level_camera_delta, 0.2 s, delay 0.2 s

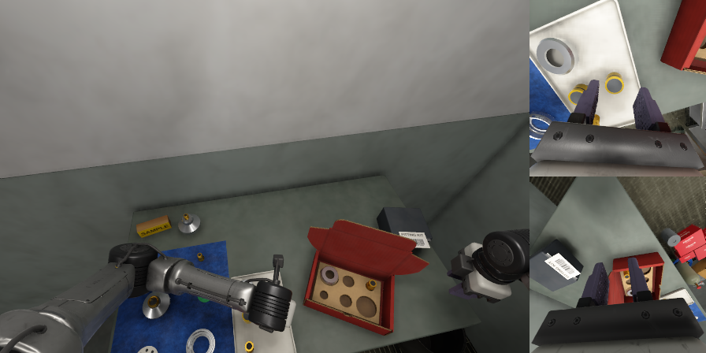R 438 584 185, 0 100 0, -35 0 -94, 30. L 23 698 162, 7 98 20, 94 0 -34, 51. Base. Camera 767, 0 76 65, 100 0 0

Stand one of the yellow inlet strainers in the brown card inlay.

R501500500500500500500 L496503499 B500500500
